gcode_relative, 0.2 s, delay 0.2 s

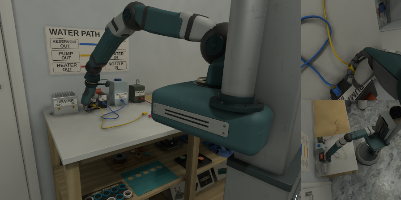R 747 19 27, 33 -58 -75, 12 81 -57, 3, tips 18 34 106, 19 58 108, 7 45 62. Base. Camera -191 512 338, 69 -68 -25, -70 -72 2

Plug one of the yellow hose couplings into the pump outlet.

G91 G1 X4.6 Y-1.1 Z-1.7 A0.0 B0.0 C0.0 S0.0
